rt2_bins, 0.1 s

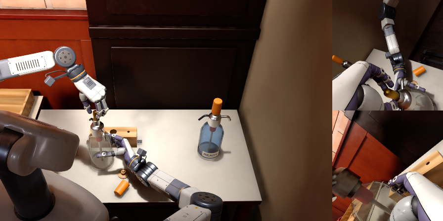R 513 186 871, -34 94 0, 94 34 0, 89, tips 15 -8 124, 21 97 127, 4 96 126, -12 96 123, -28 104 102. L 506 200 1049, 0 0 -100, 4 100 0, 25, tips 15 -27 124, 24 -66 125, 6 -67 125, -10 -41 58, -22 -40 53. Base. Camera -170 -382 1884, 66 30 -69, 44 -90 4

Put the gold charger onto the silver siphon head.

0 128 128 128 128 128 128 58 128 128 128 128 128 128 128 128 128 128 128 128 128 128 128 128 128 130 128 128 128 184 128 129 128 128 127 128 128 127 128 128 128 128 128 129 130 128 128 128
